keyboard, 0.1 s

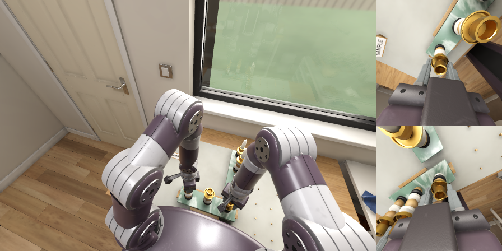R 192 760 215, 0 100 0, 77 0 -64, 39. L 2 729 279, 0 100 0, 12 0 -99, 39. Base. Camera 894, 0 74 68, 100 0 0

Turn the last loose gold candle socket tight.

R> q12 L> q12
